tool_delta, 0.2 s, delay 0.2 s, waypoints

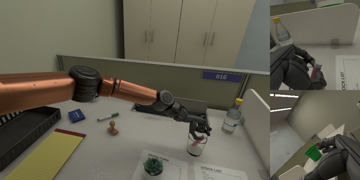R 134 266 -94, 34 -14 93, 93 -11 -36, 81, tips 13 -10 103, 18 89 104, 3 90 105, -11 90 102. L 268 427 410, 30 77 -57, -93 11 -35, 5, tips 15 -26 91, 15 -48 92, 6 -38 53, -8 -35 48. Camera 523, 0 47 88, 100 -1 0

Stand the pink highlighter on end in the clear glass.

R501500500 L499500502500500500507t500506501i500494500m500500499r500500500
